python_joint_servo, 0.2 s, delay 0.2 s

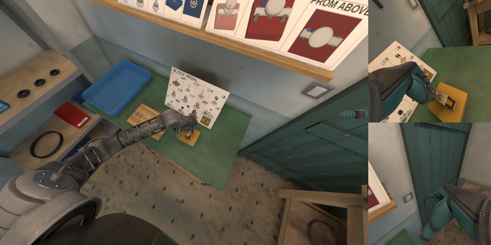R joints 113 61 -84 121 -115 98 -55, 539 -258 612, 49 29 -82, 50 -87 0, 96, tips 15 -12 123, 21 106 124, 4 106 125, -13 107 122. L joints 12 34 -32 110 33 -63 5, 490 150 147, 0 0 -100, -84 55 0, 5, tips 15 -33 125, 15 -61 126, 6 -44 74, -10 -40 66. Torso joints 522. Base. Head 31 64. Camera 213 31 845, 38 22 -90, 51 -86 0
right.servo_j([1.977, 1.062, -1.460, 2.104, -2.014, 1.717, -0.969])
right.gripper.move(0.096)
right.move_thumb(0.015, -0.012, 0.123)
right.move_index(0.021, 0.106, 0.124)
right.move_middle(0.004, 0.106, 0.125)
right.move_ring(-0.013, 0.107, 0.122)
left.servo_j([0.203, 0.600, -0.553, 1.918, 0.568, -1.091, 0.081])
left.gripper.move(0.005)
left.move_thumb(0.015, -0.033, 0.125)
left.move_index(0.015, -0.061, 0.126)
left.move_middle(0.006, -0.044, 0.074)
left.move_ring(-0.010, -0.040, 0.066)
torso.move(0.522)
base.move(0.000, 0.000, 0.000)
head.move(0.533, 1.115)

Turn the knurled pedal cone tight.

right.servo_j([1.977, 1.061, -1.460, 2.103, -2.014, 1.716, -0.969])
left.servo_j([0.469, 0.654, -0.690, 1.647, 1.272, -1.202, -0.908])
left.gripper.move(0.004)
left.move_index(0.015, -0.060, 0.126)
left.move_middle(0.006, -0.044, 0.073)
left.move_ring(-0.010, -0.041, 0.066)
